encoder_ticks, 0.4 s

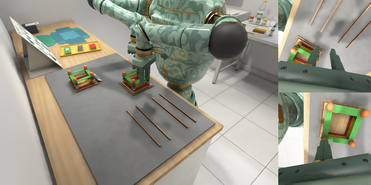R joints 114 20 -102 132 -112 90 -29, 312 -48 109, 0 0 -100, 93 38 0, 0. L joints 115 36 -102 124 127 -96 45, 392 118 129, 0 -1 -100, 94 35 0, 32. Torso joints 279. Base. Camera 760 611 550, -44 -64 -63, -82 58 -2
3347,2275,883,3546,777,3075,1718,0,3355,2457,882,3458,3496,958,2563,32,279,0,0,2048

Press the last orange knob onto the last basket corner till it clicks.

3341,2274,877,3548,769,3070,1723,0,3355,2457,882,3458,3495,958,2563,32,279,0,0,2048
